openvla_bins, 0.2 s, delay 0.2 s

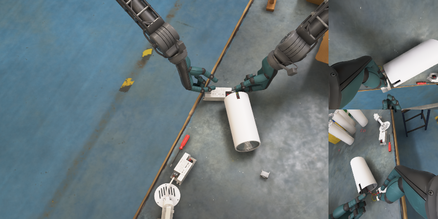R 159 -85 1507, 94 20 28, -27 93 24, 2, tips 15 34 125, 16 59 125, 7 44 74, -10 40 66. L 244 -68 1496, -93 34 14, -28 -43 -86, 0, tips 15 -42 125, 16 -52 126, 7 -44 68, -10 -41 61. Base. Camera 1352, -8 -49 -87

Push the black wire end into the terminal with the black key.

128 129 129 108 108 125 5 128 128 128 128 128 128 128 128 128 128 128 128 128 128 128 128 128 128 0 128 128 128 128 128 128 128 128 128 128 128 128 128 128 128
